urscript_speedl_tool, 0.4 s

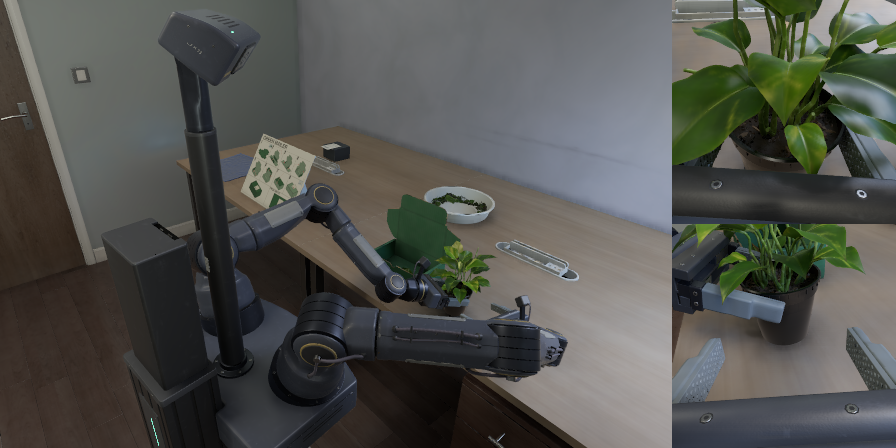R 400 784 962, -42 26 87, 90 0 43, 100. L 353 780 1049, 91 30 29, 30 0 -95, 85. Base. Camera 848, 0 46 89, 100 0 0

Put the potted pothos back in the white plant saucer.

speedl(in_tool([0.000, 0.000, 0.000, 0.00, 0.00, 0.00]), a=5) # right
rq_move(22) # right
speedl(in_tool([0.019, -0.001, -0.006, 0.00, 0.01, 0.00]), a=5) # left
rq_move(64) # left
set_base([0.000, 0.000, 0.000])
